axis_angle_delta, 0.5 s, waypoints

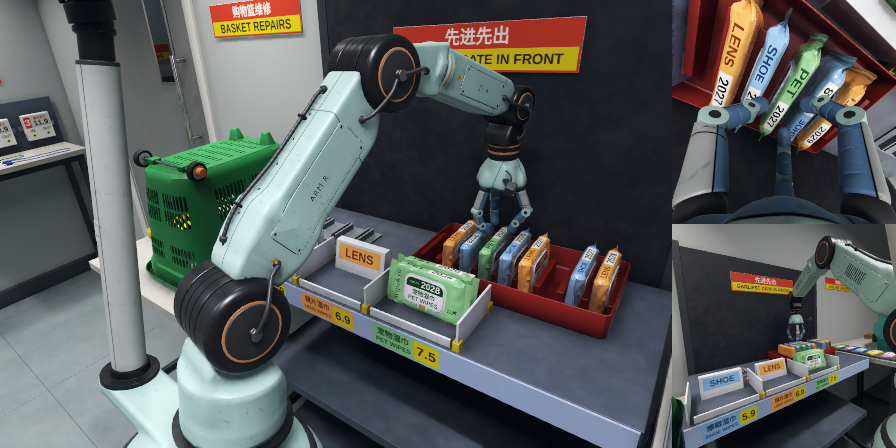R 558 -112 128, 0 0 -100, -4 100 0, 42, tips 0 -29 147, 25 14 147, -25 15 147. Base. Camera -287 -429 556, 66 62 -43, 65 -75 -8

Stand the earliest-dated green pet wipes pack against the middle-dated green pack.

position: -0.3 0.4 -4.8; rotation: 0.07 -0.66 -0.75 0.1; gripper: 4.3; thumb: 0.0 0.0 0.0; index: 0.1 0.0 0.0; middle: 0.0 0.0 0.0
base: 0.0 0.0 0.0
